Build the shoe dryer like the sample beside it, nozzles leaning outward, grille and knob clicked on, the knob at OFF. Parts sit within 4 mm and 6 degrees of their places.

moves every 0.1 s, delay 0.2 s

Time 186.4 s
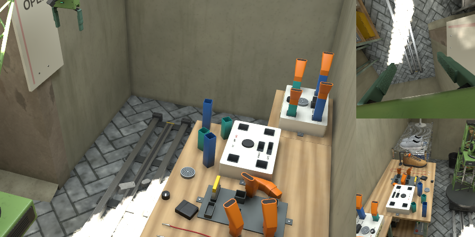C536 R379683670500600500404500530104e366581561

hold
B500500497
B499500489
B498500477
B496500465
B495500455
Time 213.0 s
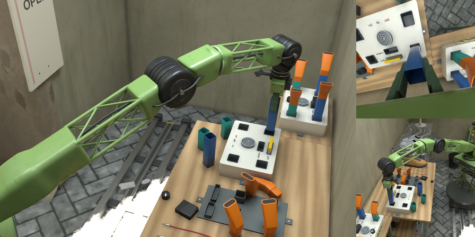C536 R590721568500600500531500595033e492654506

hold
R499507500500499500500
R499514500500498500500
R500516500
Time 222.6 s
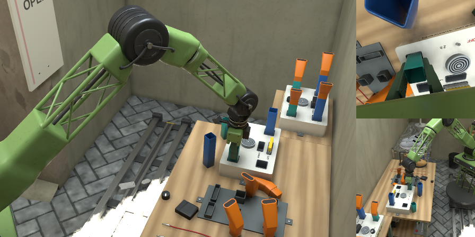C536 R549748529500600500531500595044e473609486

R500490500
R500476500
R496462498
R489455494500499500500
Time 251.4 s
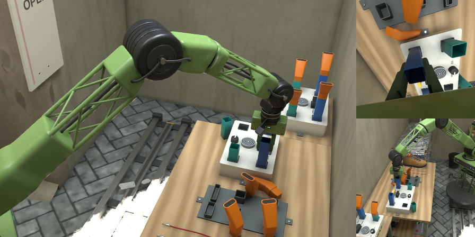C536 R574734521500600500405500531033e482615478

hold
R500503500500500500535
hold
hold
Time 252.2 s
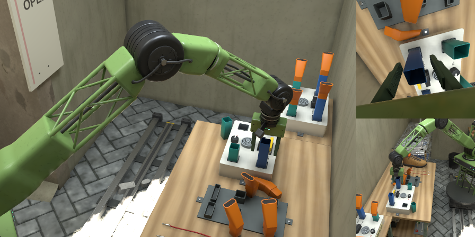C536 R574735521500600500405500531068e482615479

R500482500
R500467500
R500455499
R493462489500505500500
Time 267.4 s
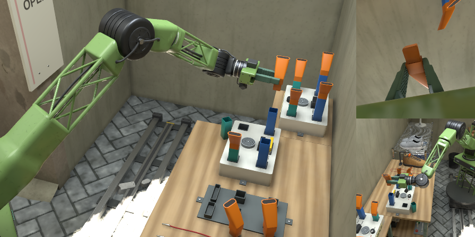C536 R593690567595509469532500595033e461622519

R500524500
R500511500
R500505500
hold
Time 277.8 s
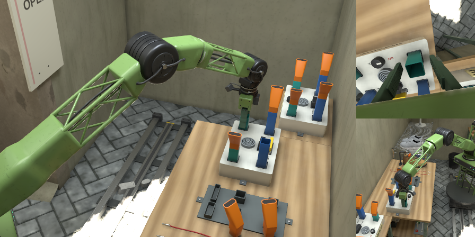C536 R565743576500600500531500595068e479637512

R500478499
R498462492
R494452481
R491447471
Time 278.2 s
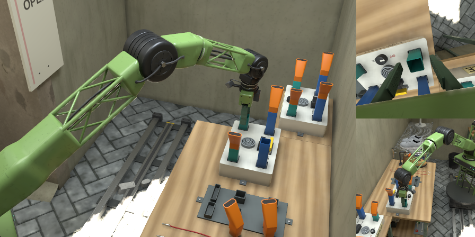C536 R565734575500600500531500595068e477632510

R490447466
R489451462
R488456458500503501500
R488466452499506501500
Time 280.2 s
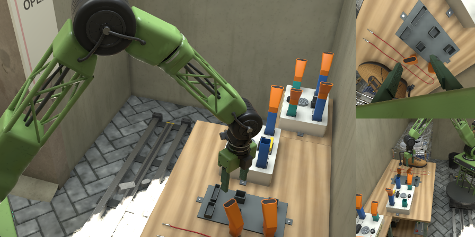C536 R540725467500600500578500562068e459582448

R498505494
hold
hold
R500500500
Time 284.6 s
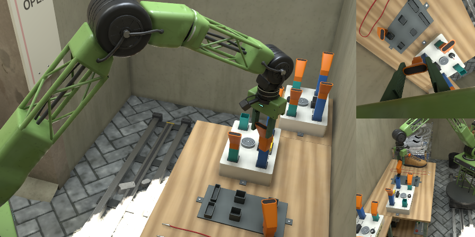C536 R564698502500600500428500569045e464590462

R513497521501475500500
R507506511501487500500
R503511503500495500500
R501508501
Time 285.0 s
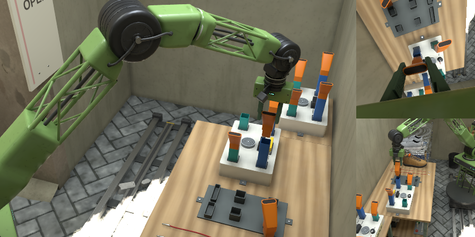C536 R571696513500600500406500534045e469597469

hold
hold
hold
R499509500
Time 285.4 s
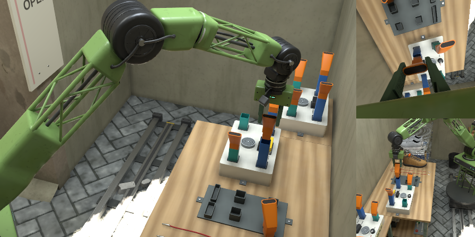C536 R571699513500600500405500532045e471599470

R499518500500499500500
R500521500
R500518500
R500517500
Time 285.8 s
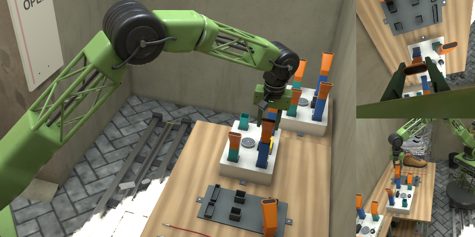C536 R571704513500600500405500531045e472599470

R500516500
R500510500
hold
hold
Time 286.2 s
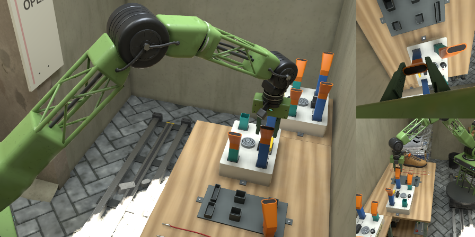C536 R571711513500600500405500531045e474602471

R500502500500500500527
hold
hold
hold
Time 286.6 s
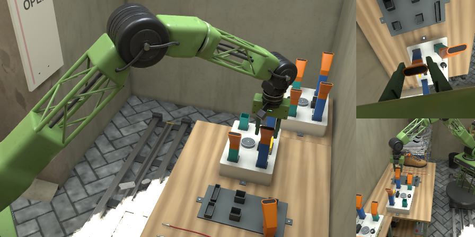C536 R571711513500600500405500531055e474602471

hold
hold
R500493500
R500479500
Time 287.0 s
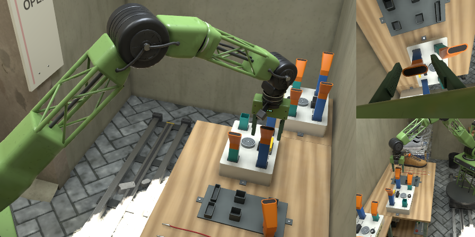C536 R571711513500600500405500531072e474602471

R500470495500499500500
R499469485500496500500
R499485472500492500500
R497510459500489500500
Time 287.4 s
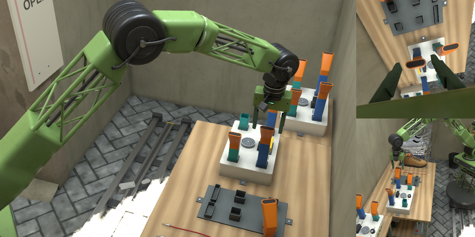C536 R571702511500600500404500529072e472599470

R497529452500487500500
R497533449500486500500
R496533450500486500500
R497534450500486500500
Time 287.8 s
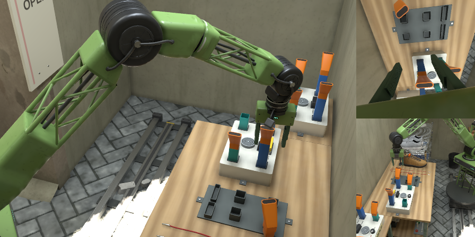C536 R570707493500600500401500512072e471595461

R497532452500486500500
R497530455500487500500
R497524464499490500500
R498515477499494500500
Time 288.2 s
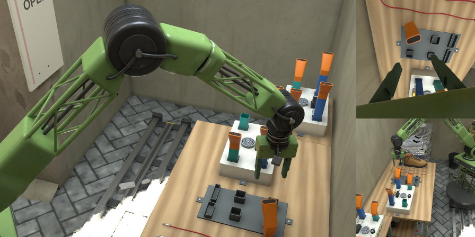C536 R569722472500600501400500491072e474595450

R499508488500497500500
R500504494500498500500
hold
R500500500
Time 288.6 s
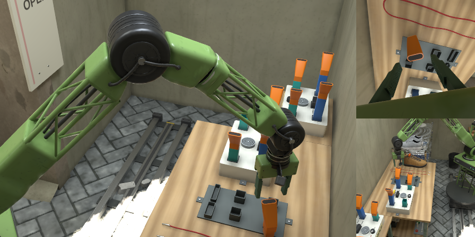C536 R568728463500600501402500483072e476596445

hold
hold
hold
R500510501500501500500
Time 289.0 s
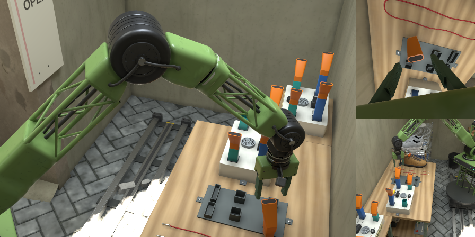C536 R568728462500600500402500482072e476596444

R501521501
R502530501
R501532500500501500500
R500526500
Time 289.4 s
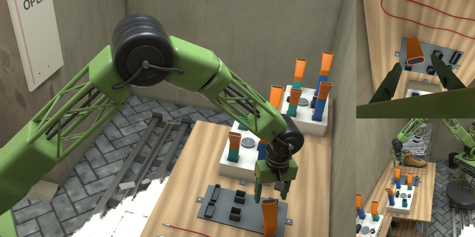C536 R568734463500600500401500483072e478598445

R500517500
R500507500
hold
hold
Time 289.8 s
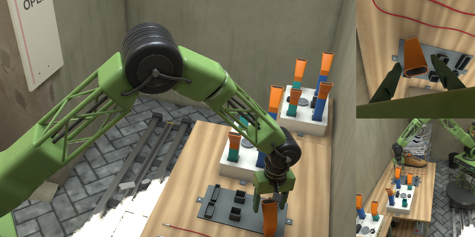C536 R569744463500600500401500484072e483604446

hold
hold
R500500500500500500464
hold
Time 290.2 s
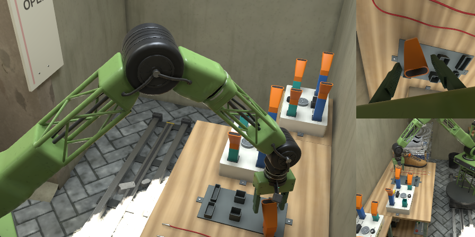C536 R569744463500600500401500484072e483604446

hold
hold
hold
hold
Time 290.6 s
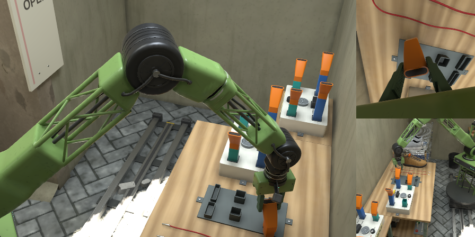C536 R569744463500600500401500484047e483604446

hold
hold
R500492500
R500479500
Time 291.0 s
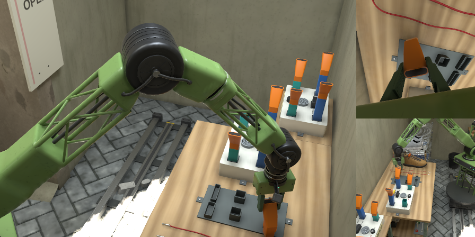C536 R569744463500600500401500484045e483604446

R499463500
R500450500
R500440500
R500437500
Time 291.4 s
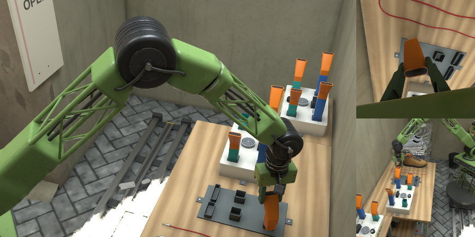C536 R568732463500600500401500484045e480600445

R500437501
R500437500
R500437502
R500438505
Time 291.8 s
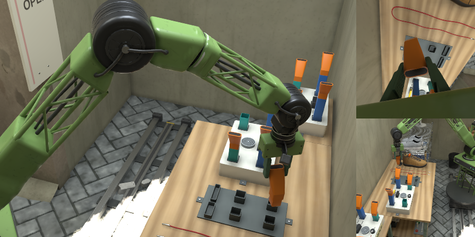C536 R568705463500600500401500484045e469589443

R500444517500502500500
R500453533500504500500
R501468548500505500500
R500484557500506501500
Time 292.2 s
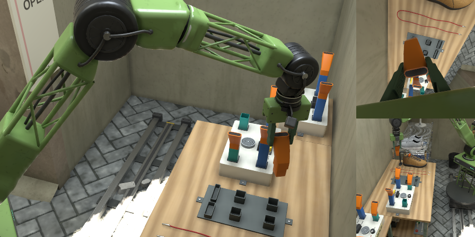C536 R568679468500600500401500486045e461582443

R500495562500507501500
R500501564500508500500
R500501564500508499500
R499500563500507500500
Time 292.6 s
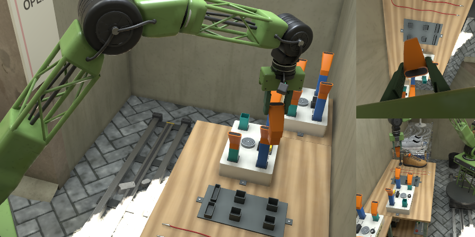C536 R568672493500600500400500495045e461585455

R500501563501507500500
R500501563501507500500
R500501564500507500500
R500501564500507500500
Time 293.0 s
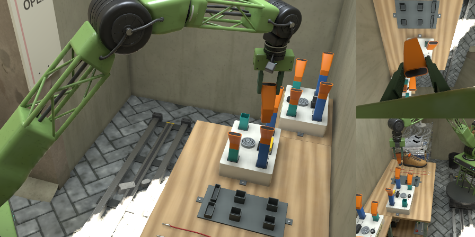C536 R568672521500600500400500507045e464592470

R499501563500507500500
R499500562501507500500
R500502563501507500500
R500504563500507500500
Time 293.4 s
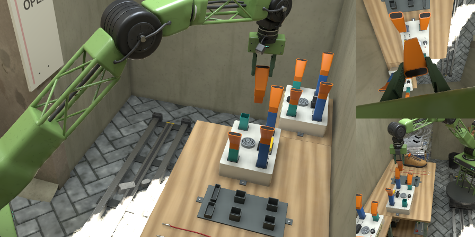C536 R568672548500600499402500517045e468604487

R500513560500507500500
R500526554500506500500
R501541541500504500500
R501554524501503500500
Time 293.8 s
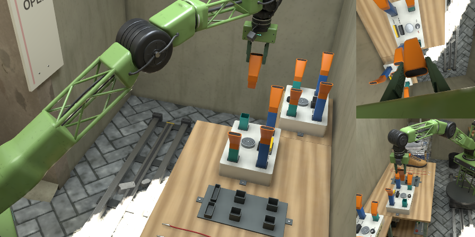C536 R567676575500600500404500528045e474625505

R501558509
R500555502
R500547501
R500531499
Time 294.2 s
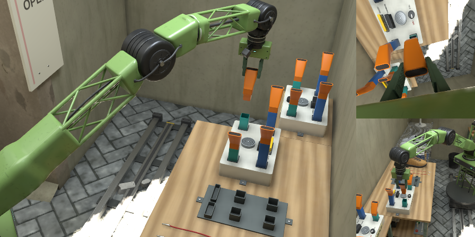C536 R568699584500600500405499531045e476636514

R500516499
R500508499
R500503500
hold
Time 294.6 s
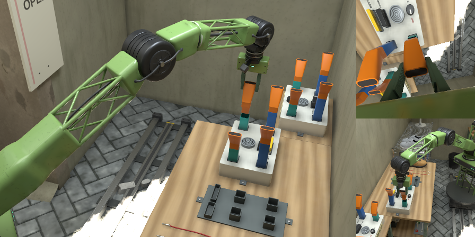C536 R567711584500600500405500531045e477636514

hold
hold
R500508499
R500517499
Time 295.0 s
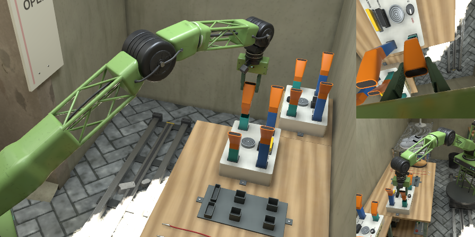C536 R567711584500600500405500531045e477637514

R500521500499499500500
R500519500
R500518500500500499500
R500516500
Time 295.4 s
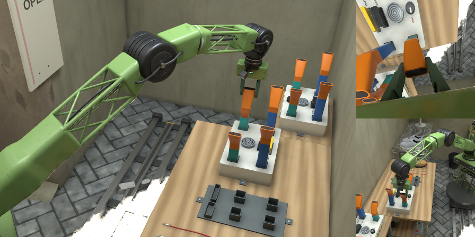C536 R567718584500600500405500530045e477638514

R500509500
hold
R500503500
hold
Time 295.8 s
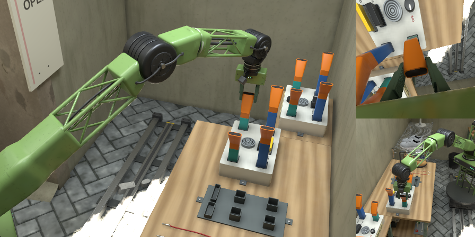C536 R567723584501600500405501531045e477638515

R500503500500500501537
hold
R500503500500500500500
hold
